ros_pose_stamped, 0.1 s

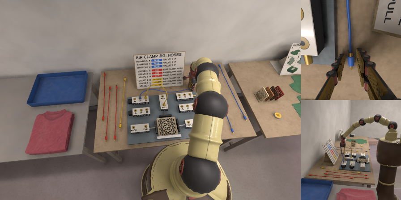R 673 -409 27, -1 -13 -99, 100 -8 0, 28. Base. Camera 48 166 1103, 49 -14 -86, -29 -96 0
pose: {position: {x: 0.6729, y: -0.4093, z: 0.0272}, orientation: {x: 0.733, y: 0.677, z: -0.049, w: 0.043}}
gripper: {position: 0.0278}
base: {forward: 0.0000, left: 0.0000, turn_left: 0.000}

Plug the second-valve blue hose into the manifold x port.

pose: {position: {x: 0.6728, y: -0.4095, z: 0.0225}, orientation: {x: 0.732, y: 0.678, z: -0.048, w: 0.045}}
base: {forward: -0.0001, left: 0.0001, turn_left: 0.000}
